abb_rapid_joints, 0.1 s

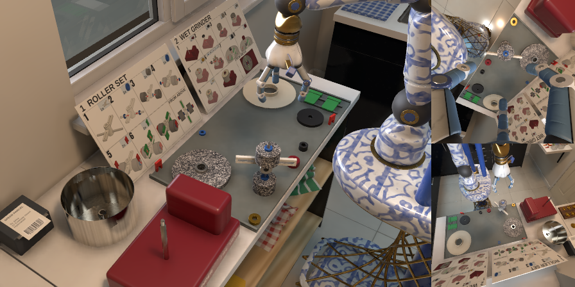R joints -5 5 36 93 -2 82 34, 365 240 1227, 0 2 -100, 99 11 0, 95, tips 0 -60 146, 46 27 146, -47 27 147. Torso joints 587. Base. Camera -33 1182 1961, 39 -63 -67, -84 -54 1
MoveAbsJ [-4.5,4.5,35.5,93.1,-1.9,82.5,33.7], vmax, fine, tool0;
g_MoveTo 95.2;
Set_thumb [0.0,-60.0,146.3];
Set_index [45.9,26.5,146.5];
Set_middle [-46.5,26.8,146.6];
Set_torso [586.7];
Set_base [0.0,0.0,0.0];

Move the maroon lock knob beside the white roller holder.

MoveAbsJ [0.1,-1.8,32.0,94.9,1.3,86.6,18.3], vmax, fine, tool0;
g_MoveTo 76.1;
Set_thumb [0.0,-52.0,146.3];
Set_index [34.9,20.5,146.5];
Set_middle [-36.5,20.8,146.6];
Set_base [-0.2,0.1,0.0];
